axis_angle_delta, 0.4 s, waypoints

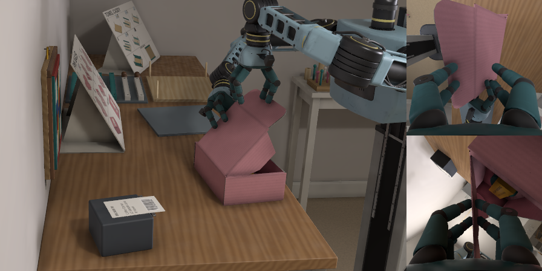R 475 -59 138, 33 87 -37, -77 2 -64, 0, tips 18 -9 128, 19 7 128, -19 11 129, -19 -7 128. L 431 26 238, 1 0 -100, 100 -3 1, 58, tips 18 38 131, 19 -36 131, -19 -36 131, -19 38 131. Base. Camera 1061 1380 661, -33 -88 -34, -94 33 6

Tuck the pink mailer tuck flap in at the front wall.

right position: 0.2 -0.1 0.1; rotation: -0.04 0.02 -1.00 0.3; thumb: 0.0 1.5 -0.8; index: 0.0 -2.7 -1.9; middle: 0.0 -3.0 -2.0; ring: 0.0 2.8 -2.0
left position: -1.0 0.0 -4.2; rotation: -0.05 1.00 0.01 4.8; gripper: 6.1; thumb: 0.0 0.0 0.0; index: 0.0 -0.3 0.0; middle: 0.0 -0.4 0.1
base: 0.0 0.0 0.0
